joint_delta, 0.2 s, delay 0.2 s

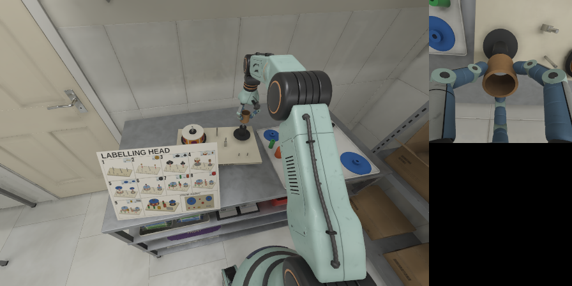R joints 8 49 56 1 69 -71, 648 -94 1019, 1 0 -100, 47 88 0, 41, tips 0 -28 146, 25 14 146, -26 14 146. Torso joints 316. Base. Head -12 50. Camera 44 194 1564, 63 -14 -76, -21 -98 0

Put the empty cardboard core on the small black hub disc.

R500518520500462500485t500510497i488493495m512492496 B500500500
